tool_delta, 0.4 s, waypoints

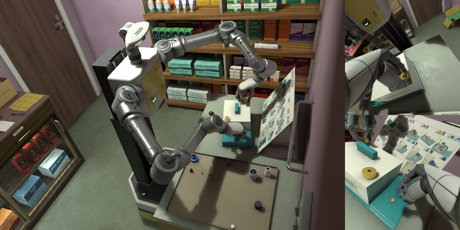R 148 1109 1057, 7 95 29, 99 -9 6, 0, tips 18 47 132, 25 59 135, 6 56 131, -11 46 61. L 234 1040 1265, 0 100 0, 100 0 -6, 22, tips 15 -31 134, 25 -68 135, 6 -69 135, -11 -44 65. Base. Camera 1168, -12 65 75, 98 18 0

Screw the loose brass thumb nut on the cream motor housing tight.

R497497509501500501500t499497501i500499500m500503503r500499502 L502500500501500392503t500502500i500498500m500498500r500500500 B500500500
